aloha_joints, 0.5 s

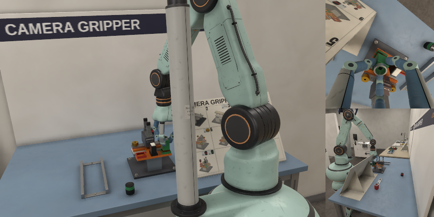R joints -23 12 127 -3 35 -65, 333 142 129, -1 0 -100, 0 100 0, 26, tips 0 -18 145, 19 12 145, -20 11 146. Torso joints 301. Base. Camera -625 420 574, 92 -26 -30, -29 -96 -4
[-0.393, 0.217, 2.225, -0.059, 0.610, -1.127, 0.18, 0.000, -0.018, 0.145, 0.019, 0.012, 0.145, -0.020, 0.011, 0.146, 0.301, 0.000, 0.000, 0.000]

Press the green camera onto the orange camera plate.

[-0.385, 0.235, 2.237, -0.046, 0.568, -1.161, 0.08, 0.000, -0.003, 0.137, -0.003, 0.001, 0.132, 0.003, -0.001, 0.133, 0.301, 0.000, 0.000, 0.000]
